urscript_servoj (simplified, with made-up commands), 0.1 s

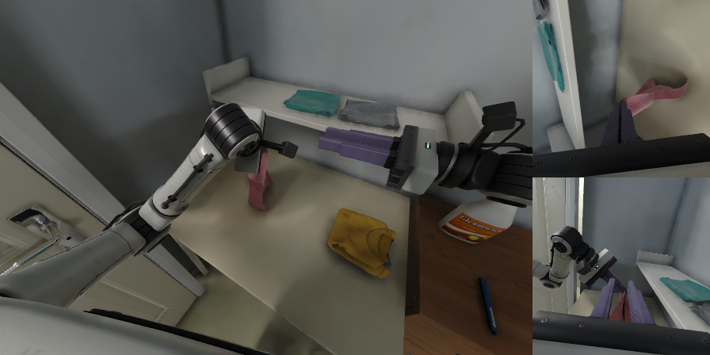R joints 116 62 -126 121 42 17 48, 476 -46 1172, 37 92 -11, 93 -37 1, 27. L joints 46 15 -39 120 9 -108 -46, 558 113 1066, 75 1 -66, -66 -1 -75, 2. Torso joints 404. Base. Head 12 46. Camera 149 16 1375, 68 14 -72, 20 -98 0
right: servoj([2.0225, 1.0814, -2.2026, 2.1140, 0.7367, 0.2995, 0.8434])
right: rq_move(201)
left: servoj([0.7967, 0.2623, -0.6854, 2.0945, 0.1624, -1.8864, -0.7982])
left: rq_move(252)
set_torso([0.404])
set_base([0.000, 0.000, 0.0000])
set_head([0.2012, 0.7984])

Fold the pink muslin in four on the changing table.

left: servoj([0.8310, 0.2656, -0.6626, 2.1271, 0.1465, -1.8804, -0.8232])
left: rq_move(255)
set_base([0.000, 0.000, 0.0002])
